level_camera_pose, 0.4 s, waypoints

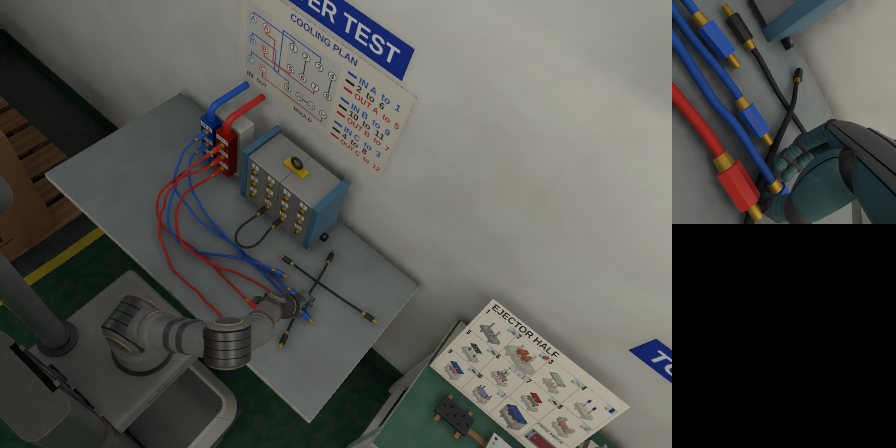R 165 1377 527, 20 97 -13, 65 -4 76, 22, tips 13 22 104, 18 57 105, 4 57 105. Base. Camera 1392, 17 84 51, 98 -19 0
R541844382520597487565496576022t500500500i500500500m500500500 B500500500

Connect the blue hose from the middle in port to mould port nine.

R541845382521597488565496576016t500502501i500495500m500495500
